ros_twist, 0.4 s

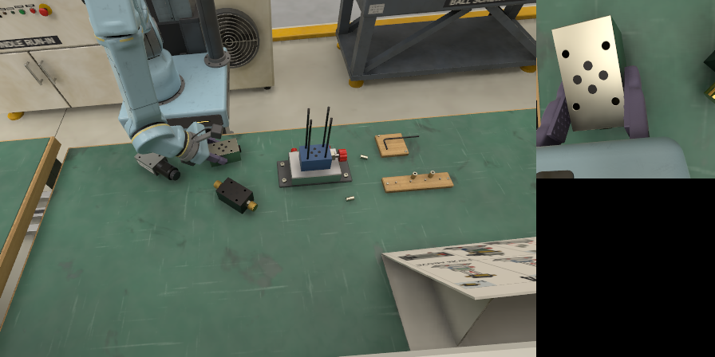R 376 208 25, -12 66 -74, 98 18 0, 46. Base. Camera 873 330 654, -56 -1 -83, 6 100 -5

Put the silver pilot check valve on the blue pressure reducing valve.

twist: {linear: {x: 0.002, y: 0.004, z: 0.012}, angular: {x: 0.00, y: 0.00, z: 0.00}}
gripper: {position: 0.036}
cmd_vel: {linear: {x: 0.000, y: 0.000}, angular: {z: 0.000}}
